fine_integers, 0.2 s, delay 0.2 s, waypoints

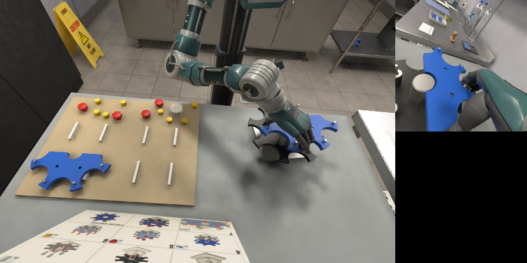R 529 -15 142, 1 19 -98, 65 75 15, 96, tips 26 -25 116, 21 91 126, 2 85 126, -15 90 124, -29 107 100. Base. Camera 808 -357 611, -58 13 -81, 17 98 4
52910,-1546,14221,-10645,-28838,-2813,9600,2567,-2549,11637,2133,9069,12564,242,8489,12648,-1512,8978,12373,-2862,10664,10033,0,0,0

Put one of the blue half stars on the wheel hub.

52886,-1491,13337,-10647,-28858,-2765,8454,1502,-1096,12106,2695,6626,12442,306,6484,12163,-1757,6667,12156,-2831,10676,10022,-3,-3,0
